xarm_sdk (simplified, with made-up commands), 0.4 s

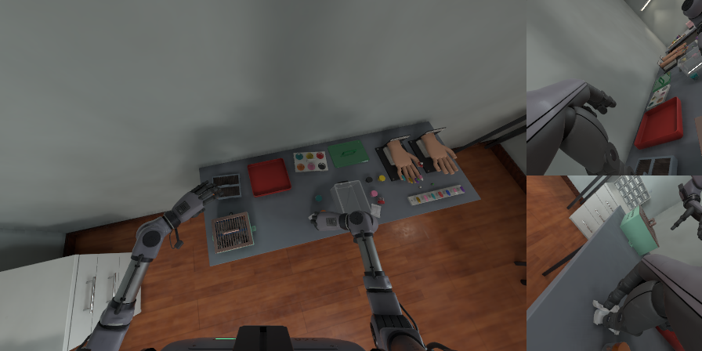R 328 -250 19, 30 15 -94, -17 98 10, 0, tips 13 36 126, 21 55 127, 5 44 75, -11 40 66, -27 38 60. L 384 206 190, 45 -38 -81, -50 65 -58, 96, tips 15 12 123, 26 -105 124, 5 -106 125, -16 -106 122, -40 -102 103. Base. Head 0 69. Camera 216 0 898, 36 0 -93, 0 -100 0
right.set_servo_cartesian([328.2, -250.2, 18.9, 173.8, 18.7, -172.1])
right.set_gripper_position(0)
right.move_thumb(13.3, 35.9, 125.7)
right.move_index(21.1, 54.8, 126.7)
right.move_middle(5.0, 43.5, 74.7)
right.move_ring(-11.3, 40.4, 66.3)
right.move_little(-27.0, 37.7, 59.9)
left.set_servo_cartesian([384.3, 206.1, 189.7, -144.4, 6.1, -138.1])
left.set_gripper_position(850)
left.move_thumb(15.0, 12.0, 123.1)
left.move_index(25.9, -105.5, 124.4)
left.move_middle(5.0, -106.2, 125.3)
left.move_ring(-16.1, -106.4, 121.7)
left.move_little(-39.7, -102.1, 103.2)
base.move(0.0, 0.0, 0.0)
head.move(0.1, 68.7)

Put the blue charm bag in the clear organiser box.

right.set_servo_cartesian([331.4, -254.1, 73.4, 173.9, 18.8, -172.6])
right.move_thumb(15.4, 46.8, 122.5)
right.move_index(20.1, 44.3, 123.0)
right.move_middle(5.0, 43.6, 70.1)
right.move_ring(-11.4, 40.5, 61.6)
right.move_little(-27.0, 37.7, 56.6)
left.set_servo_cartesian([384.2, 206.1, 189.7, -144.4, 6.1, -138.1])
left.move_thumb(15.0, 11.9, 123.1)
left.move_index(25.9, -105.4, 124.4)
base.move(0.0, -0.2, 0.0)
